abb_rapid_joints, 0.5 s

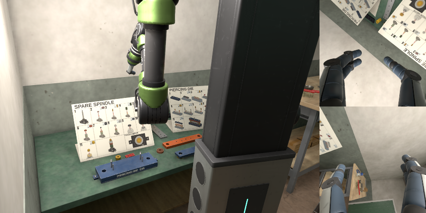R joints 17 -20 139 -1 -66 1, 512 -353 1282, 95 -30 5, -4 2 100, 126, tips 0 -75 146, 12 74 147, -12 74 147. L joints -5 -4 142 -22 -111 -53, 501 204 1253, 77 -22 -60, -25 76 -60, 51, tips 0 35 145, 12 -33 147, -12 -33 147. Torso joints 835. Base. Camera -596 375 1489, 90 -24 -37, -24 -97 4
T_ROB_R: MoveAbsJ [16.6,-20.0,138.5,-0.8,-66.0,0.6], vmax, fine, tool0;
T_ROB_R: g_MoveTo 126.1;
T_ROB_R: Set_thumb [0.0,-74.9,145.6];
T_ROB_R: Set_index [11.5,73.7,146.7];
T_ROB_R: Set_middle [-11.5,73.7,146.7];
T_ROB_L: MoveAbsJ [-4.7,-4.2,142.0,-22.2,-111.1,-53.4], vmax, fine, tool0;
T_ROB_L: g_MoveTo 50.9;
T_ROB_L: Set_thumb [0.0,34.5,145.5];
T_ROB_L: Set_index [11.5,-33.5,146.8];
T_ROB_L: Set_middle [-11.5,-33.5,146.8];
Set_torso [835.1];
Set_base [0.0,0.0,0.0];

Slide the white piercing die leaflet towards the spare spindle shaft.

T_ROB_R: MoveAbsJ [16.7,-20.0,138.6,-0.7,-65.9,0.6], vmax, fine, tool0;
T_ROB_R: Set_thumb [0.0,-74.8,145.6];
T_ROB_R: Set_index [11.5,73.6,146.8];
T_ROB_R: Set_middle [-11.5,73.6,146.8];
T_ROB_L: MoveAbsJ [-4.9,-4.3,142.1,-22.7,-110.9,-53.5], vmax, fine, tool0;
T_ROB_L: g_MoveTo 51.5;
T_ROB_L: Set_thumb [0.0,35.2,144.9];
T_ROB_L: Set_index [11.5,-34.2,147.3];
T_ROB_L: Set_middle [-11.5,-34.3,147.3];
Set_base [129.8,32.1,-10.4];
